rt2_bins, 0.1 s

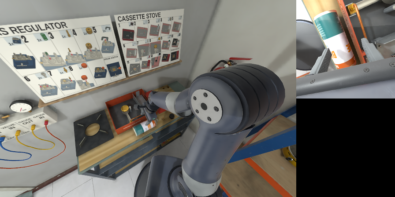R 340 270 917, -2 29 -96, 79 59 16, 70. Base. Camera 17 172 1497, 65 15 -75, 23 -97 0

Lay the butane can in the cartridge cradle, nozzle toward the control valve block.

0 124 122 124 131 126 134 93 128 128 128
